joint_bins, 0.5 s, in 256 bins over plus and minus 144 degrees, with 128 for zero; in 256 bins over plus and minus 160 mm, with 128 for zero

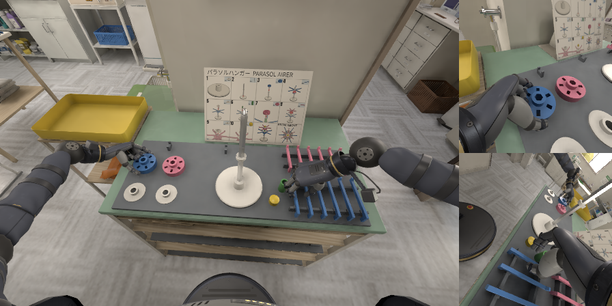R joints 52 69 -71 114 100 -54 -53, 403 -221 86, 0 0 -100, 7 100 0, 30, tips 15 24 124, 23 70 125, 6 69 125, -10 41 66, -22 39 60. L joints 29 49 -30 65 107 -59 -23, 560 333 34, -18 -62 -77, -96 28 0, 51, tips 14 -3 124, 15 -95 126, 7 -44 67, -9 -40 59, -21 -40 54. Torso joints 722. Base. Head 0 51. Camera 127 0 628, 63 0 -78, 0 -100 0

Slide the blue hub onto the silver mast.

128 128 128 128 128 128 128 79 128 128 128 128 128 128 128 128 128 128 128 128 128 128 128 128 131 127 136 128 130 135 97 129 128 129 128 128 128 128 127 125 127 127 127 128 127 126 128 128 128 128 128 128
